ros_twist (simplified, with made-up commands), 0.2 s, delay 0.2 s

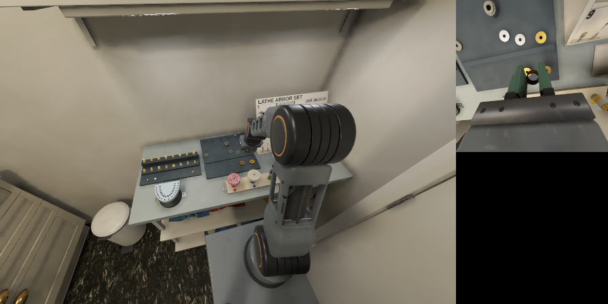R 499 -71 114, 39 -2 -92, -4 -100 0, 23. Base. Camera 16 147 664, 65 -16 -75, -24 -97 0

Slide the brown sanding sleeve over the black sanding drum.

twist: {linear: {x: -0.199, y: -0.119, z: 0.042}, angular: {x: -0.03, y: 0.02, z: 0.33}}
gripper: {position: 0.000}
cmd_vel: {linear: {x: 0.000, y: 0.000}, angular: {z: 0.00}}
